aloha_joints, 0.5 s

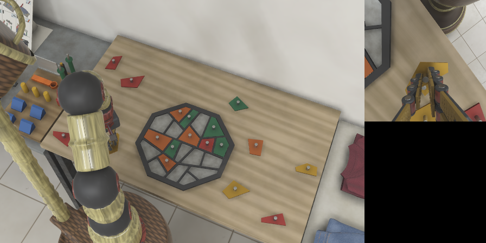R joints -46 -2 41 115 1 26 -21, 302 281 77, 0 1 -100, -91 42 1, 10. Torso joints 263. Base. Camera -194 -434 1550, 42 32 -85, 59 -81 -1
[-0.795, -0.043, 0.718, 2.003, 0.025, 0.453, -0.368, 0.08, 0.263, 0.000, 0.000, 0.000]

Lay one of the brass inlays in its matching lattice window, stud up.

[-0.406, -0.109, 0.731, 2.090, -0.010, 0.424, -0.236, 0.00, 0.264, 0.000, 0.000, 0.000]
